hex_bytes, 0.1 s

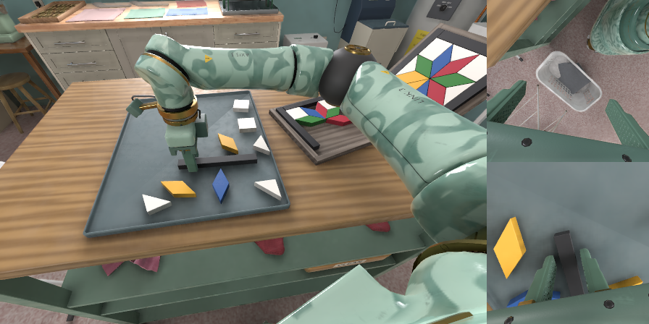R -115 349 321, 0 100 1, -11 -1 99, 34. L -378 229 -44, 0 100 1, 68 1 -73, 110. Base. Head -28 48. Camera 1310, 0 74 67, 100 0 0

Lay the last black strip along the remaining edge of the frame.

7F98037FC8027FE81CDA2800800800800800800000800800800800800
